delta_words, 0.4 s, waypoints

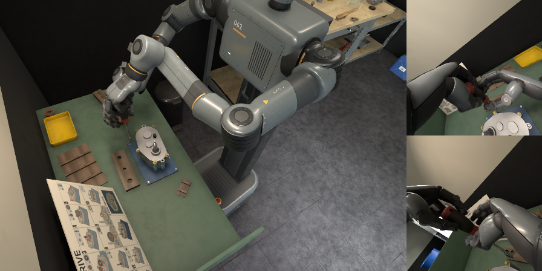R -211 688 539, 63 0 -78, -78 0 -63, 38, tips 17 19 123, 26 74 124, 6 74 124, -15 74 121. L -205 640 538, 0 100 0, 77 0 63, 25, tips 17 -26 123, 25 -67 124, 6 -69 124, -14 -43 56. Base. Camera 1807, 8 82 57, 99 -10 0

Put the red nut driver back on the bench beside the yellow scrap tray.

R right 0 close 7t500505500i500496500m500496500r500495500 L right 0 tipaway 0 close 15t500486497i500505499m500509497r500500500 B500500500
